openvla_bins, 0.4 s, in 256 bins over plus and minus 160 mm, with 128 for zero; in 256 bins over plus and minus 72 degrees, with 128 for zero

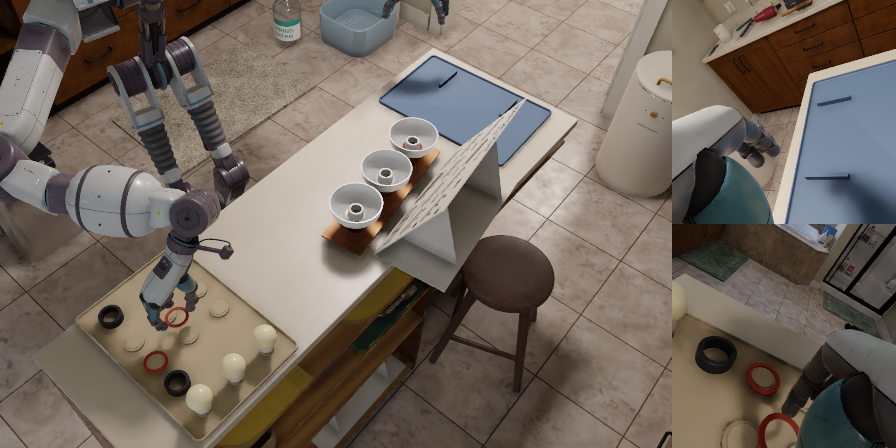R -345 195 1394, 3 66 75, -74 52 -43, 30, tips 21 23 153, 22 92 155, 9 54 90. L 224 -596 1865, 0 63 78, -99 -11 9, 119, tips 22 22 148, 30 -138 149, 6 -138 150. Camera 1267, 0 -63 -78

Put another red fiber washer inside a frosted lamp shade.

176 87 142 128 111 109 59 128 128 128 128 128 128 128 128 128 128 128 128 128 128 128 255 128 128 128 128 128 128 128 128 128
